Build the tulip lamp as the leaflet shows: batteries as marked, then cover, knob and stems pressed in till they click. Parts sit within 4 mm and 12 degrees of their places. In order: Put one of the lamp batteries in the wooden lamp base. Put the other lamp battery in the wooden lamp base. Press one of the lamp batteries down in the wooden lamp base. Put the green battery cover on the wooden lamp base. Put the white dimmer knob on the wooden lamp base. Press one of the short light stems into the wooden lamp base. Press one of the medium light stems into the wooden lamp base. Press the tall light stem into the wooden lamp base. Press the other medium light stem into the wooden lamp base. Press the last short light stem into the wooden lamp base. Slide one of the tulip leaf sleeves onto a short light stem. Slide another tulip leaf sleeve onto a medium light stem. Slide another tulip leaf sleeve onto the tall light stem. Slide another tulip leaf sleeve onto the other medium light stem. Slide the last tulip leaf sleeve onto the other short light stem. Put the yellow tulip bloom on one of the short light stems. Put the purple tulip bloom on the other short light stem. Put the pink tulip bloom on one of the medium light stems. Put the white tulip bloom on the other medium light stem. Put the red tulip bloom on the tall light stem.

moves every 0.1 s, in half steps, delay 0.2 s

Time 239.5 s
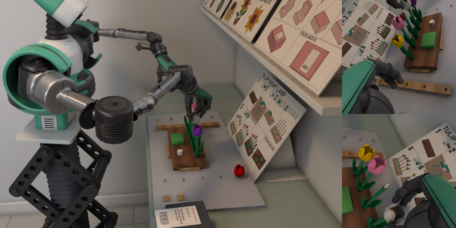C524 R525632551498600504567498575034t515521625i524570626m507570626r490541560l478541554e468591457 L497633630493600494433499574055t515488624i524418625m506419625r490460566l478461559e408580682

hold
Rr500500502l500500502
hold
Rr500500502
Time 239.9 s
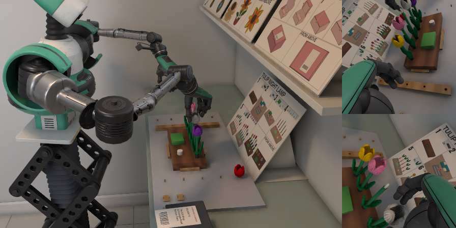C524 R525632551498600504567498575047t515515625i524578626m507578626r490541563l478540557e468591457 L497633630493600494433499574055t515488624i524418625m506419625r490460566l478461559e408580682

R500488500r500500502l500499501
R500468498
R515464485r500500502l501499502
R542486460498500500500
R564512440
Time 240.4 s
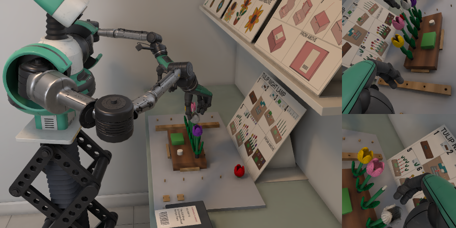C524 R525628551498600504567498575048t515515625i524578626m507578626r490541565l478540559e468590457 L497633630492600494433499574055t515488624i524418625m506419625r490460566l478461559e408580682

R573526429498498500500
R575532429498498498500
R575532429496498498500
R575532429
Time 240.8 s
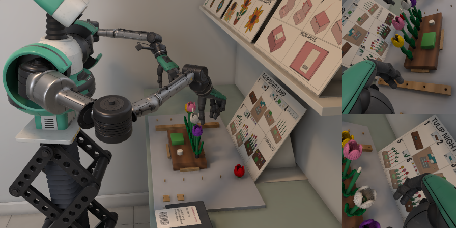C524 R537631539498600503566499575048t515515625i524578626m507578626r491541566l479539560e468590456 L497633630493600494433499574055t515488624i524418625m506419625r490460566l478461559e408580682

R575532429496500498500e509504515
R571542432e510508519
R562558440498500498500e512516523
R544576456498498498500e508528525
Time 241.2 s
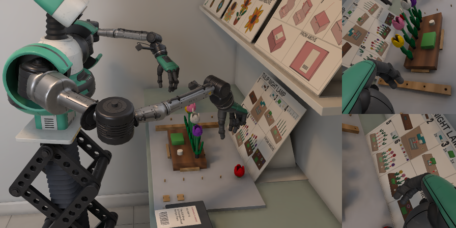C524 R554638523499600500565500576048t515515625i524578626m507578626r491541566l479539560e469593460 L497633630493600494433499574055t515488624i524418625m506419625r490460566l478461559e408580682

R524586476e504534522
R509576493i500499500e498530516
R500560500
R500534500
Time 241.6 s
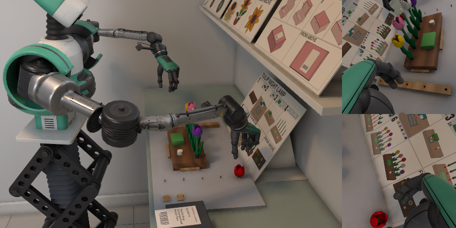C524 R560652517499600500565500576048t515515625i524578626m507578626r491541566l479539560e471597464 L497633630493600494433499574055t515488624i524418625m506419625r490460566l478461559e408580682

R500514502
hold
R498500500
hold
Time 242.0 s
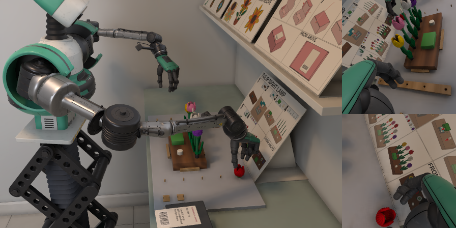C524 R561659517500600500565500576047t515515625i524578626m507578626r491541566l479539560e470601465 L497633630493600494433499574055t515488624i524418625m506419625r490460566l478461559e408580682

R500502500
R500518500500502500500
R500534500500504500500
R498542500
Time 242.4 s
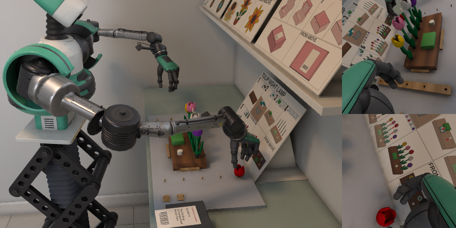C524 R561659517500600500565500576047t515515625i524578626m507578626r491541566l479539560e470601465 L497633630493600494433499574055t515488624i524418625m506419625r490460566l478461559e408580682

R500534500
R500522500
hold
hold
